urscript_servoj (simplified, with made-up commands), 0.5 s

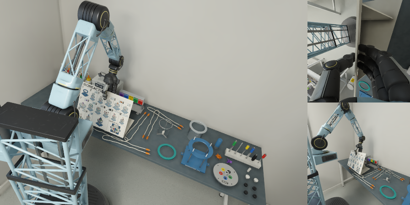R joints 11 32 2 114 0 58 3, 535 -76 1076, -41 9 -91, 89 -20 -42, 0, tips 0 -16 176, 30 6 178, 0 6 178, -30 6 178. Torso joints 648. Base. Camera -588 -432 2015, 78 1 -62, 15 -97 17
servoj([0.1998, 0.5637, 0.0368, 1.9871, 0.0039, 1.0198, 0.0537])
rq_move(255)
set_thumb([0.000, -0.016, 0.176])
set_index([0.030, 0.006, 0.178])
set_middle([0.000, 0.006, 0.178])
set_ring([-0.030, 0.006, 0.178])
set_torso([0.648])
set_base([0.000, 0.000, 0.0000])

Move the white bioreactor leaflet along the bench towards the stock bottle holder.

servoj([0.0651, 0.5752, 0.0918, 1.9673, 0.0641, 1.0200, 0.1995])
rq_move(254)
set_thumb([0.000, -0.004, 0.171])
set_index([0.030, 0.000, 0.175])
set_middle([0.000, -0.001, 0.175])
set_ring([-0.030, 0.000, 0.175])
set_base([0.000, 0.000, -0.0002])
